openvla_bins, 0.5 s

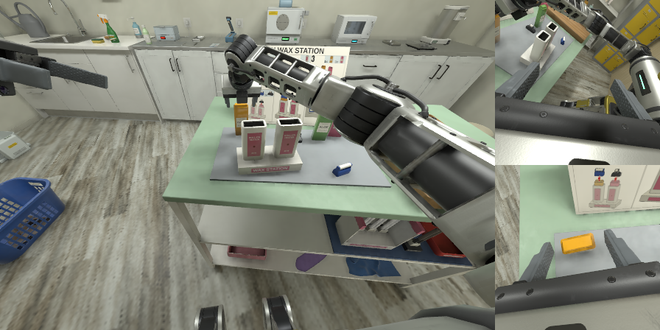R -23 -217 581, -5 15 99, 100 -5 6, 79. L -245 -121 233, 94 16 30, 21 42 -88, 110. Camera 405, 0 -70 -72

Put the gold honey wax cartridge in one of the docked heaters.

128 133 137 128 129 127 182 128 128 128 128 128 128 255
